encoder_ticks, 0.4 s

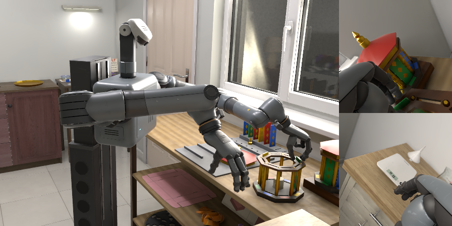R joints 46 102 -35 119 -107 78 -111, 500 -328 226, 0 0 -100, 85 -53 0, 96, tips 17 -13 122, 29 106 123, 6 107 125, -18 107 121. L joints 67 39 -63 85 36 -80 75, 720 102 150, 7 3 -100, -96 -26 -7, 21, tips 17 -27 124, 25 -64 125, 6 -64 125, -13 -40 66. Torso joints 610. Base. Camera 601 -1248 665, -28 92 -27, 96 29 2
2572,3211,1655,3401,829,2930,788,96,17,-13,122,29,106,123,6,107,125,-18,107,121,2810,2491,1337,3019,2463,1143,2900,21,17,-27,124,25,-64,125,6,-64,125,-13,-40,66,610,0,0,2048

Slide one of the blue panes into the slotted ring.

2572,3209,1655,3403,827,2932,790,96,17,-13,122,29,106,124,6,107,125,-18,107,121,2797,2579,1368,3096,2504,1166,2841,18,17,-29,124,25,-65,125,6,-64,125,-13,-40,66,610,0,0,2048
